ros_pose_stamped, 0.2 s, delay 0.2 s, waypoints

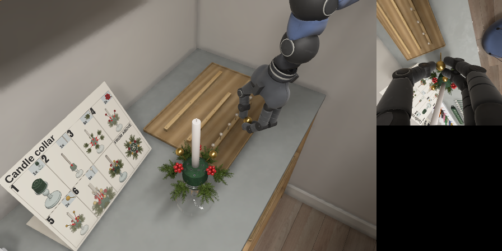R 600 -361 288, 29 2 -96, -85 46 -25, 14, tips 0 -18 177, 15 19 178, -15 17 178. Base. Camera 400 226 898, 38 -57 -73, -83 -56 0
pose: {position: {x: 0.6003, y: -0.3605, z: 0.2883}, orientation: {x: -0.515, y: 0.844, z: -0.066, w: 0.131}}
gripper: {position: 0.0136}
thumb: {thumb_x: 0.0000, thumb_y: -0.0183, thumb_z: 0.1768}
index: {index_x: 0.0152, index_y: 0.0191, index_z: 0.1783}
middle: {middle_x: -0.0152, middle_y: 0.0166, middle_z: 0.1775}
base: {forward: 0.0000, left: 0.0000, turn_left: 0.000}

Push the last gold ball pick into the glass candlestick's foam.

pose: {position: {x: 0.5889, y: -0.2718, z: 0.2983}, orientation: {x: -0.625, y: 0.765, z: -0.114, w: 0.105}}
gripper: {position: 0.0002}
thumb: {thumb_x: 0.0000, thumb_y: -0.0144, thumb_z: 0.1756}
index: {index_x: 0.0152, index_y: 0.0161, index_z: 0.1773}
middle: {middle_x: -0.0152, middle_y: 0.0147, middle_z: 0.1774}
